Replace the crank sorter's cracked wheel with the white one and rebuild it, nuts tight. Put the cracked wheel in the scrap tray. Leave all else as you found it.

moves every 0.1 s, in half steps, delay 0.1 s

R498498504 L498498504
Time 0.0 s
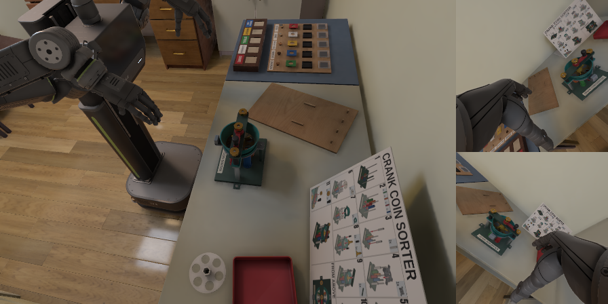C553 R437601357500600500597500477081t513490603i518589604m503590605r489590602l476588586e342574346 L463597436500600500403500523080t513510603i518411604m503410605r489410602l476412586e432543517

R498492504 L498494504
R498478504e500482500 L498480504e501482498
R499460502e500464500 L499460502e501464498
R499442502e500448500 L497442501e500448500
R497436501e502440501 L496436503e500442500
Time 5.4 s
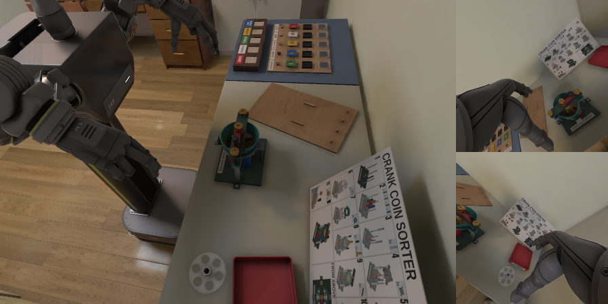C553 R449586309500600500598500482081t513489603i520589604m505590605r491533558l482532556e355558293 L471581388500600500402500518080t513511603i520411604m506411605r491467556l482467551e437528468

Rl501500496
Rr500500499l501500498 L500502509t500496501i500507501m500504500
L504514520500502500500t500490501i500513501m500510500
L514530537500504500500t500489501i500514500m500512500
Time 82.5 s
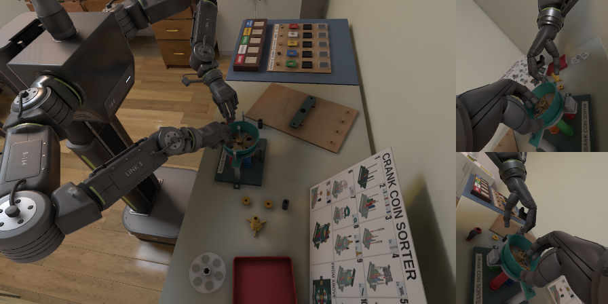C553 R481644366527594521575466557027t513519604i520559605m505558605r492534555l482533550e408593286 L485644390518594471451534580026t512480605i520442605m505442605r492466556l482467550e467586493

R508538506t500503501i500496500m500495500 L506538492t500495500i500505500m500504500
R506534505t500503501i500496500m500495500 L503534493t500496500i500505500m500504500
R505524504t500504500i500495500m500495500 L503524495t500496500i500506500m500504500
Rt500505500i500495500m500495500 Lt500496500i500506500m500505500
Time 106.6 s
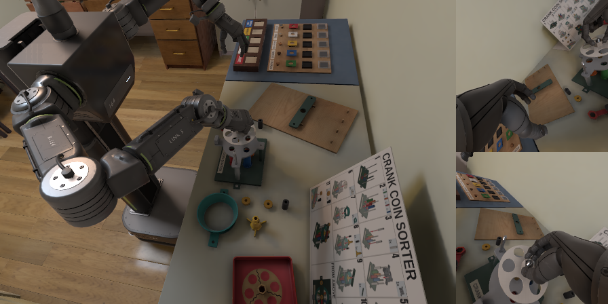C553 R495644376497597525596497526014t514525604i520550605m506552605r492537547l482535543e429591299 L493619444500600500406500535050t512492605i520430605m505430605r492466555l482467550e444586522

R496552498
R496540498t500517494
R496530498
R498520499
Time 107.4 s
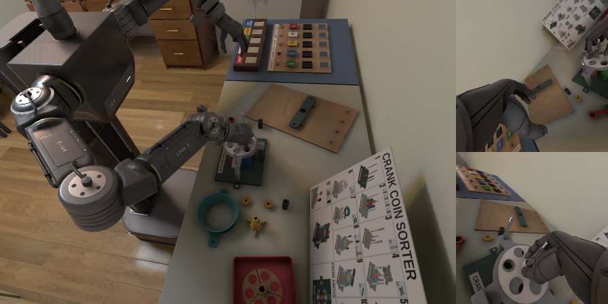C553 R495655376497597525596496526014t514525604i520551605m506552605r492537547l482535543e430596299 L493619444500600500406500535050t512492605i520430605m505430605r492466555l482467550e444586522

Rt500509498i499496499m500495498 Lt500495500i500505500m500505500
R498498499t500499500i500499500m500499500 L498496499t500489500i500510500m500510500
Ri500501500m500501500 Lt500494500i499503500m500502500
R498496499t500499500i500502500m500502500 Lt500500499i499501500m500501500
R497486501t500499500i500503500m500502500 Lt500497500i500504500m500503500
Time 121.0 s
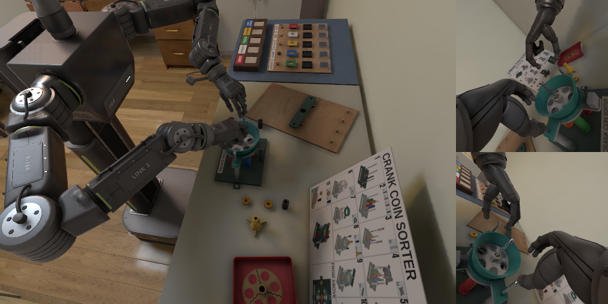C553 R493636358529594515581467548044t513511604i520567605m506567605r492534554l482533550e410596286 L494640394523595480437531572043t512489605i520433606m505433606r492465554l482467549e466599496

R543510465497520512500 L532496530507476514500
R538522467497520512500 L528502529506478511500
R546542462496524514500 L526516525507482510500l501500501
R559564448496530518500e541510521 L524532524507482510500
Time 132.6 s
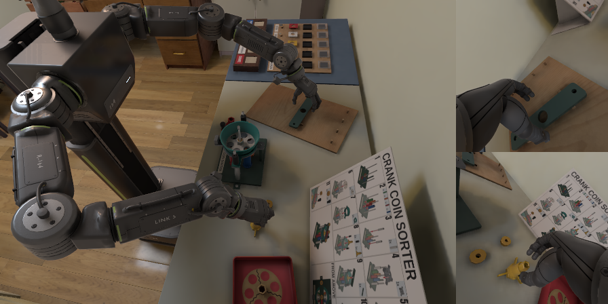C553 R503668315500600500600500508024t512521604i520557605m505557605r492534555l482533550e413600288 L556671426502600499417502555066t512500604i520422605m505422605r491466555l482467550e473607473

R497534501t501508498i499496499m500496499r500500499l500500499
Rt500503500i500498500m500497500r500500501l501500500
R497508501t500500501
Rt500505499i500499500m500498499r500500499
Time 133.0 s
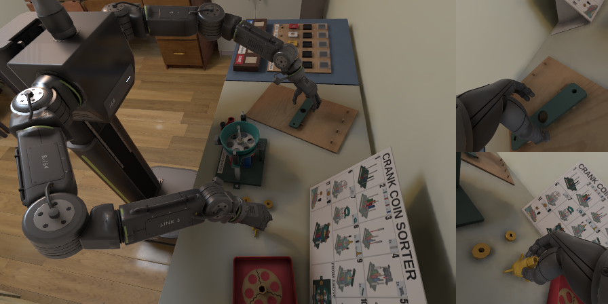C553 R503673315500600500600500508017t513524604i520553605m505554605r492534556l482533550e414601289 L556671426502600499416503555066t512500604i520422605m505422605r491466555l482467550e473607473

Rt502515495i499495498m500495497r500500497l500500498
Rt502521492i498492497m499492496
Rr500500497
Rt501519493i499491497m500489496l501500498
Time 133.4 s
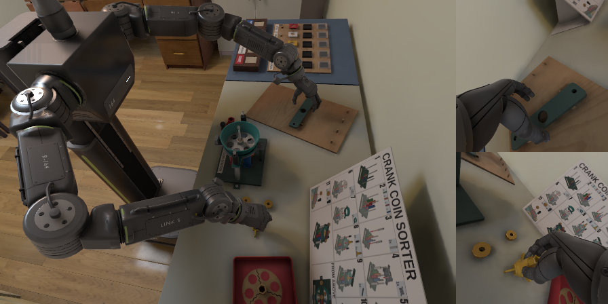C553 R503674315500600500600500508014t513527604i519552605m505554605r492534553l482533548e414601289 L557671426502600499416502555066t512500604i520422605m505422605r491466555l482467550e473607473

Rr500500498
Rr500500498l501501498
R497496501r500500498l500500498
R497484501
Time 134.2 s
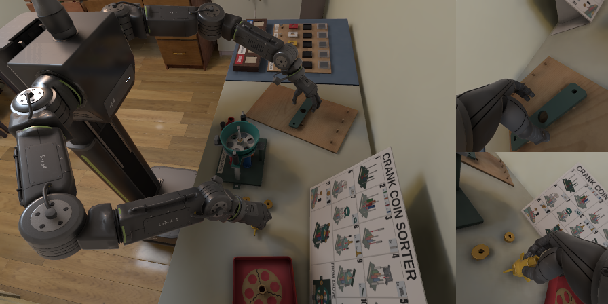C553 R503668316500600500600500508014t513527604i520551604m506554605r492534549l482533544e413599288 L557671426502600499417502555066t512500604i520422605m505422605r491466555l482467550e473607473

R488390578500508500500r500501499l500501500e512458503
R485388588500508500500
R485390594500508500500
R485390594499508502500
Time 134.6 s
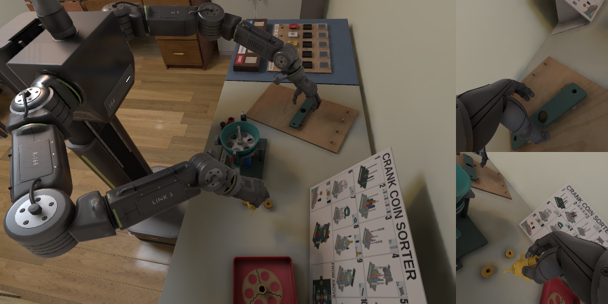C553 R501652328500600500600500504014t513527604i520551604m506554605r492534548l482534543e414592288 L557671426502600499416502555066t512500604i520422605m505422605r491466555l482467550e473607473

R483390598500510500500
R483398602500510500500e546452533
R481408611500510500500e554452541
R479426620500512500500e565448555
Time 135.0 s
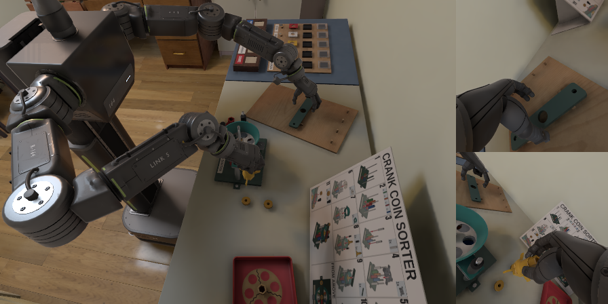C553 R499635343500600500600500498014t513527604i520551604m506554605r492535548l482534543e421586293 L557671426502600499417502555066t512500604i520422605m505422605r491466555l482467550e473607473

R479442629499512502500e570434568
R478456633500512500500e569414583
R479468629500512500500e562402593
R480482608500510500500e548412586
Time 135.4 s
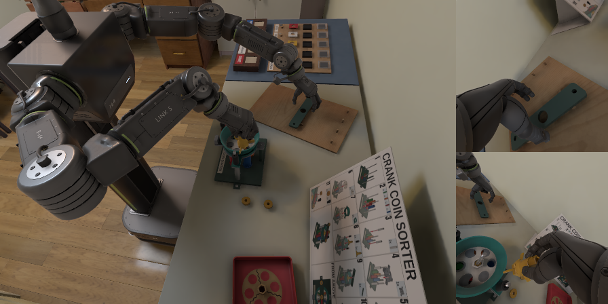C553 R497626363500600500600500492014t513527604i520551604m506554605r492535548l482534543e431574304 L557671426502600499417502555066t512500604i520422605m505422605r491466555l482467550e473607473

R484498581500508500500e536434574
R488510550500506500500e524464549
R493514523e516486527
Re508498511
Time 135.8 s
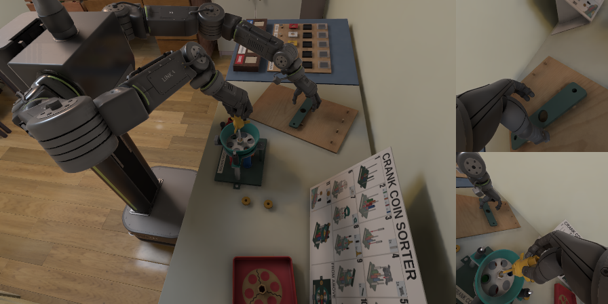C553 R494626376500600499599500487014t513527604i520551604m506554605r492535548l482534543e435565313 L557671426502600499417503555066t512500604i520422605m505422605r491466555l482467550e473607473

R497506501
R497502501
hold
Ri498493498m499488495r499501499l500501499
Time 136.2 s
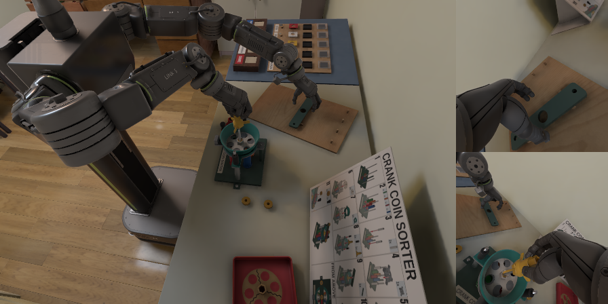C553 R494627376500600499599500487014t513527604i520551604m506554605r492535548l482534543e436565314 L557671426502600499417502555066t512500604i520422605m505422605r491466555l482467550e473607473

hold
hold
R497500501496502498500e504492511
R497504501492502498500e506484520
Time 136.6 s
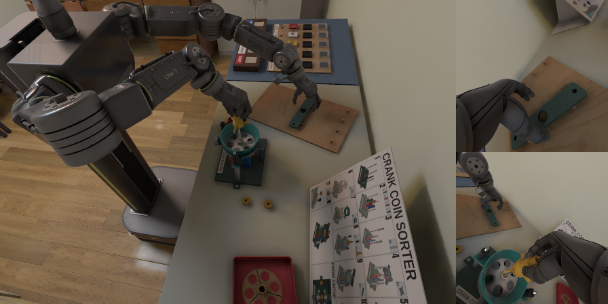C553 R494627376500600499599500487014t513527604i519552605m505554605r491535547l482535543e436565314 L557671426502600499416502555066t512500604i520422605m505422605r491466555l482467550e473607473

R496514503
R496528503e509492519
R497550501e515510516
R498568499e519524511
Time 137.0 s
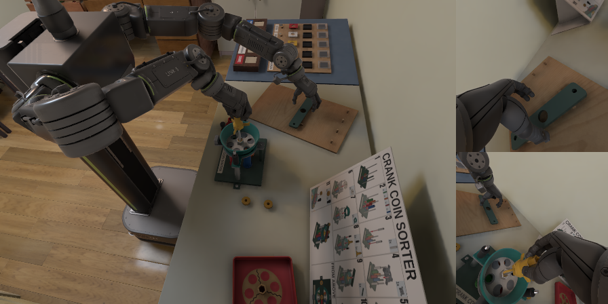C553 R494631377501600496599499486014t513527604i519552605m505554605r491535547l482535543e437563317 L557671426502600499417503555066t512500604i520422605m505422605r491466555l482467550e473607473

R498574499e523536508
R497570501e523538508 L496498500
R496558500t500519493r500501500
R496546500
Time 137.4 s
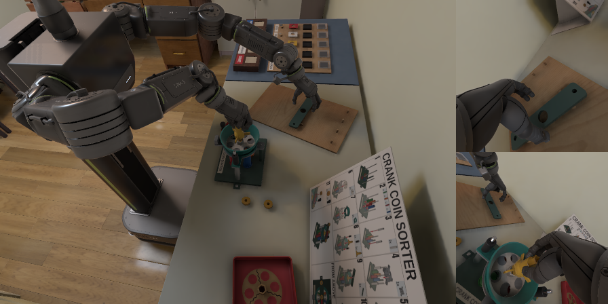C553 R494642376501600496599499486014t513526604i519552605m505554605r491536547l482535543e440568318 L557671426502600499417502555066t512500604i520422605m505422605r491466555l482467550e473607473

R496536500
R498526499
R498516499
hold
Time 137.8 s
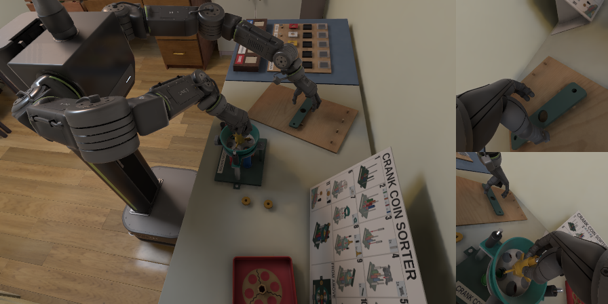C553 R494647376501600496599499486014t513526604i519552605m505554605r491536547l482535543e442572318 L557671426502600499417503555066t512500604i520422605m505422605r491466555l482467550e473607474

hold
hold
R497498501t500514495i500494498m499491496 L496508500t500497500i500503500m500503500
R497496501t500505499i500498500m500497499 L495520502t500491500i500509500m500508500
Rt500499500i500501500m500501500 L495532502500502500500t500488500i500512500m500512500
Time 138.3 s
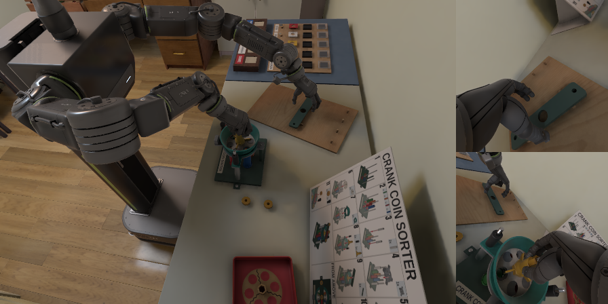C553 R494647376501600496599499486014t513526604i520552605m505554605r491536547l482535543e442572318 L556672426502600499416502555062t512499604i520424605m505424605r491466555l482467550e473607473

R498494499t500499500i499502500 L495536502t500488500i500512500m500512500
R498486499t500499500i499502500m500502500 L495532502t500489500i500511500m500512500
R498474499t500498500i500502500m500502500 L495522502t500491500i500505500m500505500
R499452497t500494500i500506500m500506500r500499501l500500501 Lt500497500i500501500m500504500
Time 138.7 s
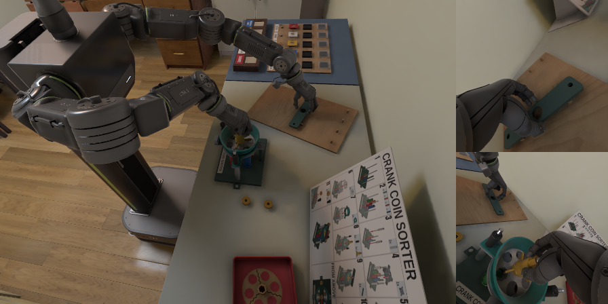C553 R494646376501600496599499486019t512524604i519554605m505556605r491536547l482535543e441571318 L556677427502600498417503556033t512484605i520439605m505438606r491466555l482467550e472611471

R499436493t500489500i500511500m500510500r500500503e481466493 Li499503499m500503499
R502442486500498500500t500485500i500516500m500514500r500499503l500499503e479468488 Lt501490498i499507499m500507498r500500499l500500499
R508456479500492500500t500486500i500514500m500513500r500498504l501498505 Lt502481496i499510498m499510497r500500498l500500498
R513476467500480500500m500508500r500498504 Lt502479495i499510498m499510497
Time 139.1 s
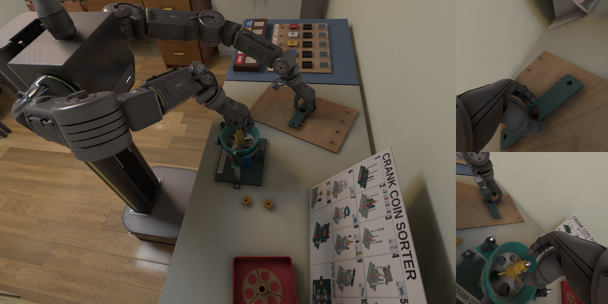C553 R495638375501600496599499487045t512511604i519568605m505569605r491535550l482534545e438566316 L556678427502600499417502556031t512484605i520440605m506440605r491466554l482467549e472611471

R520490452500468500500l500500503 Lt502478494i499512497m500511496r500500498l501500498
R526500435502458501500r500500502l500500501 Lr500500498l501499498
R532506422502454501500r500500502l500500501 Lr500500498
R534514414504450502500 Lm499511497r500500498l500500498
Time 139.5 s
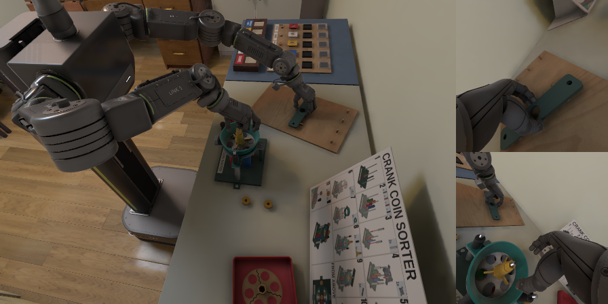C553 R498636368501600496600499503057t512505604i519574605m505574605r491534554l482533549e432568308 L556678427502600499417502556030t512483604i520440605m506440605r491466552l483466547e472611471

R537524411502448501500l500500501
R537546411503448499500e473544459 Lt502480495i498511498r500500498l500500498
R536570413503450499500 Lt502481495i498510498m499510497r500499498
R535594415503452499500 Lt502482496m500509497r500499498l500499498
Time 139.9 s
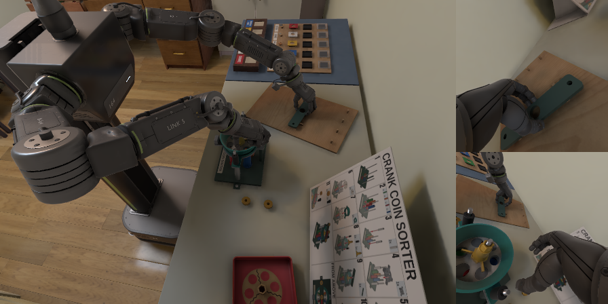C553 R504641354500600498595501531057t512504604i519574605m505574605r491533555l482533550e427575300 L556678427502600499417502556030t512483605i520441605m505440605r492466549l482466545e472612471

R534608417503452499500 L497496501t501484496i499508498m500508497r500499498
R535618419501452498500 L496482500t501485497m500508498
R533618420501454498500 L493464497m500507498r500499499l500499499e501470512
R529608429501458498500 L475438482500496500500t501484497
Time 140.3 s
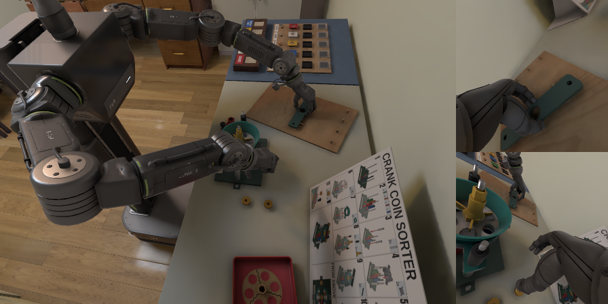C553 R510658342499600500584501554057t512504604i519574605m505574605r491533555l482533550e428590298 L556677427502600499417502556031t512484605i520441605m505441605r492465547l482466543e472610472

R521590441501464498500 L454420467500492500500
R512564459501474498500 L426410446500486500500
R507540477501484498500 L408408433500484500500
L397410423498482499500
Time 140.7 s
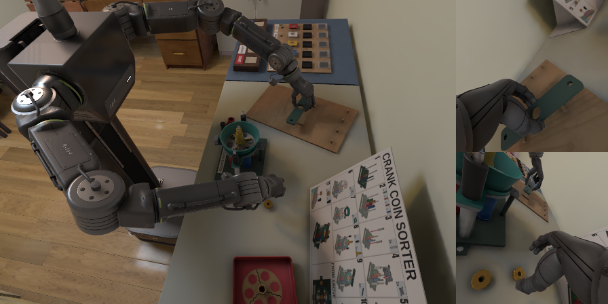C553 R514672332499600501573500568057t512504604i519574605m505574605r491533555l482533550e430603300 L550666421502600499415503552031t512484605i520441605m506441605r492464547l482465543e473596479

R500506496 L392412419500480500500
L393414417500480500500
L392414414500480500500e499438478
R497498501 L390416413499480502500e500442467
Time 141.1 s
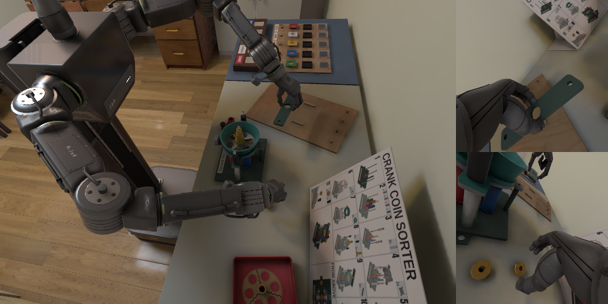C553 R514673331500600501571500570057t512504604i519574605m505574605r491533555l482533550e430604300 L534653408503600499410503543031t512484605i520441605m506441605r492464547l482465543e472585480

L389420413499480502500e501444456
L388424410500480500500e501446441
L388428410500480500500e500448429
L385436406500478500500e499452418
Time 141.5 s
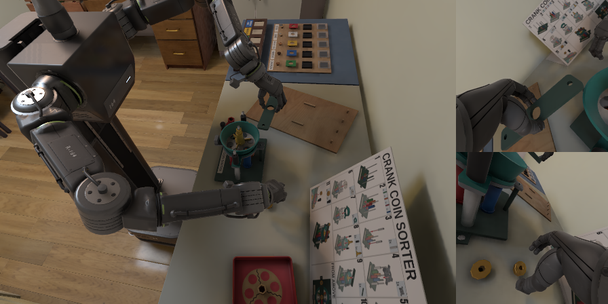C553 R514673331500600501571500570057t512504604i519574605m505574605r491533555l482533550e430604300 L517641395503600499406503533031t512484605i520441605m506441605r492464547l482465543e472576472

L385446406500478500500e492446404
L395462418500480500500e487446401
L411482432500484500500e486460412
L438512453e493486435
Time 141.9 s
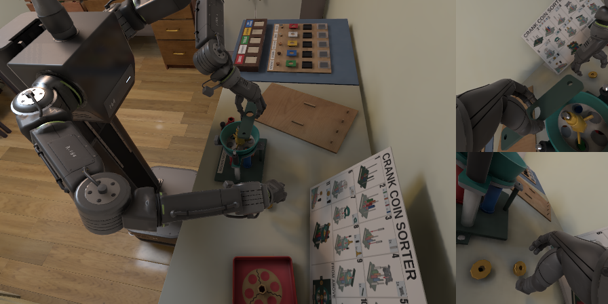C553 R514673331500600501571500570057t512504604i519574605m505574605r491533555l482533550e430604300 L500633381503600499402503522031t512484605i520441605m506441605r492464547l482465543e470568458

L464536474499494502500t501485497i500507499m499507498
L485544491
L494536499
L496520503
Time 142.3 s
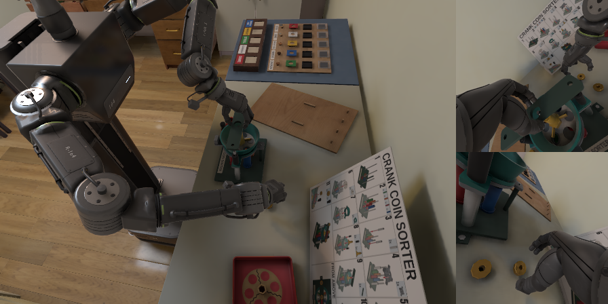C553 R514673331500600501571500570057t512504604i519574605m505574605r491533555l482533550e430604300 L494638376503600499402503518031t512484605i521441606m505440606r492464547l482465543e471570453

Lt501486497i499506498m500506498
L496502503t501487497
Lt501488498i499506499
Lt502484497i499507499m499507498
